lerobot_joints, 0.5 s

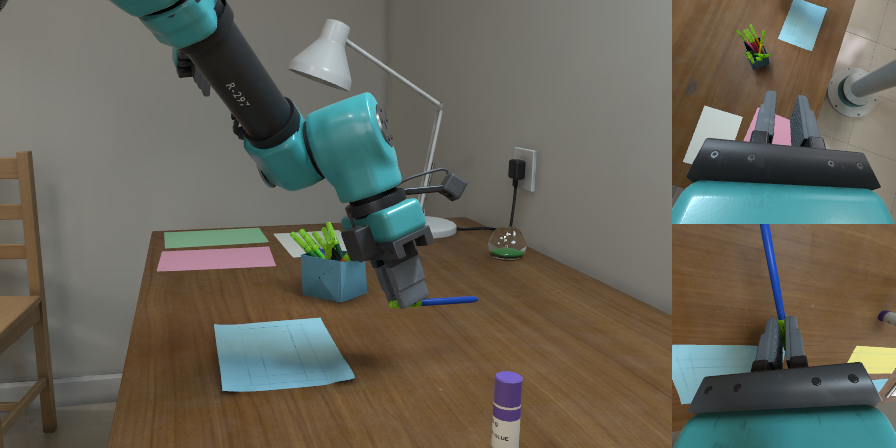R joints -13 62 78 -54 45 45, 804 -110 90, 27 -21 -94, 8 -97 24, 8. L joints 16 49 39 30 97 73, 735 413 325, 5 -77 -63, -100 1 -9, 21. Camera 407 -750 327, 42 88 -21, 90 -43 0
{"right_j1.pos": -13.5, "right_j2.pos": 62.1, "right_j3.pos": 78.2, "right_j4.pos": -54.1, "right_j5.pos": 44.6, "right_j6.pos": 45.4, "right_grip.pos": 9, "left_j1.pos": 15.9, "left_j2.pos": 49.1, "left_j3.pos": 38.9, "left_j4.pos": 30.5, "left_j5.pos": 96.8, "left_j6.pos": 73.1, "left_grip.pos": 22}

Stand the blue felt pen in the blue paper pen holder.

{"right_j1.pos": -19.4, "right_j2.pos": 64.0, "right_j3.pos": 71.9, "right_j4.pos": -53.8, "right_j5.pos": 57.1, "right_j6.pos": 27.4, "right_grip.pos": 0, "left_j1.pos": 15.9, "left_j2.pos": 49.1, "left_j3.pos": 38.9, "left_j4.pos": 30.5, "left_j5.pos": 96.8, "left_j6.pos": 73.1, "left_grip.pos": 22}
